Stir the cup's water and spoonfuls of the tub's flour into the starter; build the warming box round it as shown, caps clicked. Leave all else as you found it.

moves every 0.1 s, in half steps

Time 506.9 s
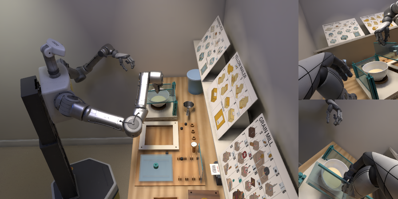C539 R495790636506600507505493600000t517542634i526557636m507558635r489547560e458773534 L441795721537583458411544509040t514477634i526421635m507421635r489457571e331819740

R499480498t501516494
R497482500t501516494
R496488498t501516494
Rt501516494
Rt501516494
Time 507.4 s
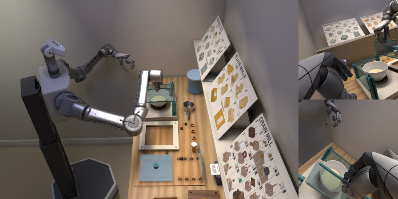C539 R495787636506600507505493600000t517542634i525557636m507558635r489547560e459772534 L441795721537583458411544509040t514477634i526421635m507421635r489457571e331819740

Rt501516494
Rt501516494
R499498498t501516494
R499502498502496503500t501516494
R499506498504496505500t501516494
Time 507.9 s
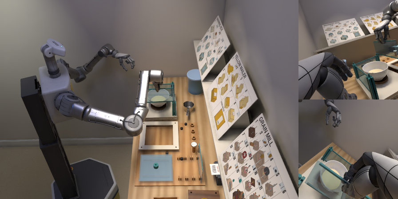C539 R495787636505600508504492600000t517542634i525557636m507558635r489547560e459772534 L441795721537583458411544509040t514477634i526421635m507421635r489457571e331819740

R499506498502498503500t501516494
R499506498t501516494
R498508497t501516494
R496508498t501516494
R497508500t501516494
